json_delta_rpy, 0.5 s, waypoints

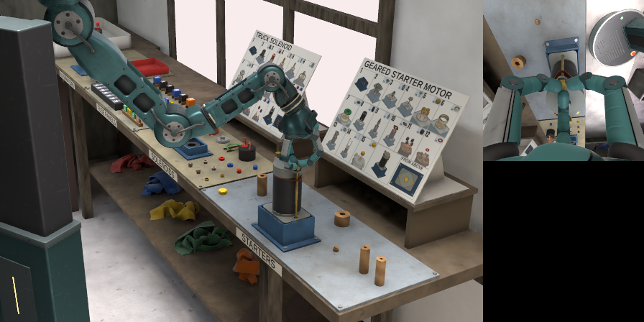R 405 -408 215, -1 0 -100, -39 92 1, 10, tips 0 -12 136, 12 7 139, -12 7 138. Base. Camera -1070 -1146 951, 78 48 -40, 52 -85 0

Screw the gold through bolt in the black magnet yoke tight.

{"arm": {"position": {"x": 0.5, "y": -1.3, "z": -5.2}, "rotation": {"roll": -0.5, "pitch": -0.5, "yaw": 6.0}, "grip": 0.05, "thumb": {"thumb_x": 0.0, "thumb_y": -0.4, "thumb_z": 0.4}, "index": {"index_x": -2.0, "index_y": -1.0, "index_z": -3.0}, "middle": {"middle_x": 1.1, "middle_y": -0.5, "middle_z": -2.1}}}
